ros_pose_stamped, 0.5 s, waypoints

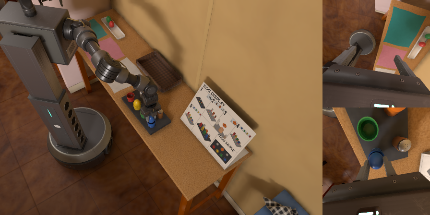R -166 -699 95, 0 0 -100, 70 -72 0, 39. L 400 106 350, 0 0 -100, 72 -70 0, 110. Camera -1042 -934 1486, 57 11 -82, 21 -98 1
right_pose: {position: {x: -0.1655, y: -0.6986, z: 0.0947}, orientation: {x: 0.926, y: 0.377, z: -0.001, w: 0.002}}
right_gripper: {position: 0.0386}
left_pose: {position: {x: 0.4002, y: 0.1055, z: 0.3503}, orientation: {x: 0.921, y: 0.390, z: 0.002, w: 0.001}}
left_gripper: {position: 0.1100}

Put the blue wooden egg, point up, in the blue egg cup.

right_pose: {position: {x: -0.1656, y: -0.6992, z: 0.0835}, orientation: {x: 0.926, y: 0.377, z: -0.001, w: 0.003}}
right_gripper: {position: 0.0366}
left_pose: {position: {x: 0.4004, y: 0.1056, z: 0.3502}, orientation: {x: 0.921, y: 0.391, z: 0.002, w: 0.001}}
